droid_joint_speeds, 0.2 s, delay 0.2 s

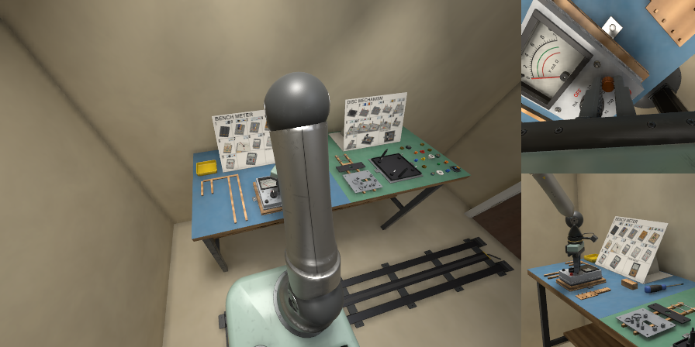R joints -9 27 -23 125 20 32 15, 441 -79 81, 0 0 -100, -70 -71 0, 14. Torso joints 518. Base. Head -14 48. Camera 9 131 727, 64 -16 -75, -24 -97 0

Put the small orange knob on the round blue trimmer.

[0.07, 0.12, 0.08, 0.01, 0.08, -0.12, -0.07, 1.00, 0.000, 0.000, 0.000, 0.00, 0.00, 0.00]
